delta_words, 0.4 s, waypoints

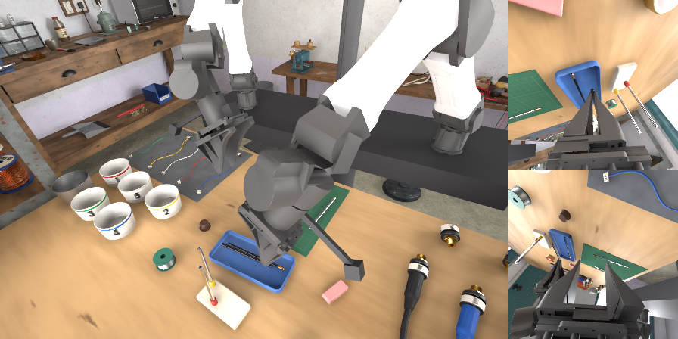R -104 370 489, 35 81 -47, 48 28 83, 45. L -17 423 272, -57 82 7, -49 -27 -83, 5. Camera 474, -6 62 78, 100 10 0

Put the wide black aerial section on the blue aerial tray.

L left 1 near 1 tipaway 0 close 5
